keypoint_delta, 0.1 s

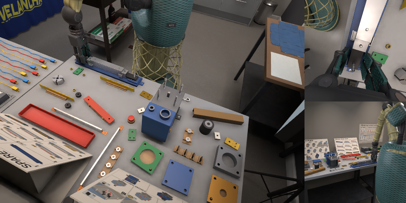R -330 626 790, 0 100 0, -40 0 -92, 44. Base. Camera 668, 6 78 62, 100 -8 0

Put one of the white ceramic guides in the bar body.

R503485499 B500500500
